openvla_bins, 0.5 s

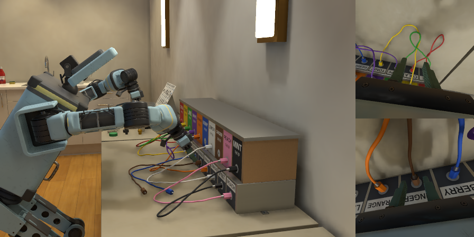R 71 182 1651, 50 82 27, -22 -18 96, 38. L -206 -34 1944, 26 94 23, -21 -18 96, 38. Base. Camera 557, -1 -98 -19

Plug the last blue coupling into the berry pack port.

100 62 81 128 167 136 80 128 128 128 128 128 128 89 128 128 128
